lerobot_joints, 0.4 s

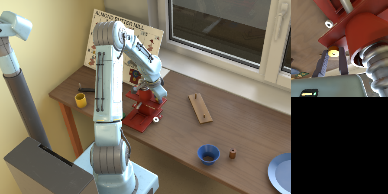R joints -34 38 -21 115 14 28 17, 520 130 124, 11 -5 -99, 43 90 0, 27. Torso joints 497. Camera -475 -620 1295, 56 46 -68, 58 -81 -7
{"j1.pos": -33.7, "j2.pos": 38.5, "j3.pos": -21.3, "j4.pos": 115.1, "j5.pos": 13.5, "j6.pos": 28.2, "j7.pos": 16.9, "grip.pos": 38, "t1.pos": 497.4}

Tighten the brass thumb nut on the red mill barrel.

{"j1.pos": -24.4, "j2.pos": 36.2, "j3.pos": -10.6, "j4.pos": 117.1, "j5.pos": 10.2, "j6.pos": 23.6, "j7.pos": 1.6, "grip.pos": 61, "t1.pos": 497.4}
